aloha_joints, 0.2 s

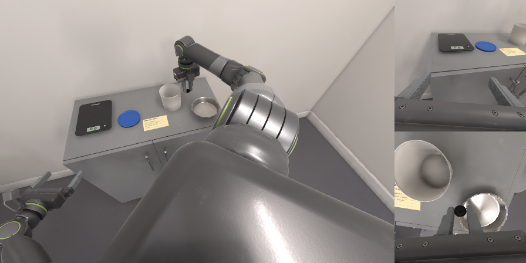R joints 13 63 75 62 -96 20, 441 -614 936, 0 0 -100, -50 -87 0, 22. L joints 25 -7 69 58 -56 108, 630 -32 887, 47 -81 -34, -87 -50 0, 110. Torso joints 772. Camera 90 -68 1474, 28 -52 -81, -88 -48 0
[0.431, -0.118, 1.210, 1.017, -0.971, 1.893, 1.00, 0.229, 1.106, 1.316, 1.075, -1.672, 0.352, 0.20, 0.772]

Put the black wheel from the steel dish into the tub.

[0.430, -0.118, 1.211, 1.018, -0.972, 1.893, 1.00, 0.411, 1.000, 1.187, 0.924, -1.747, 0.299, 0.17, 0.772]
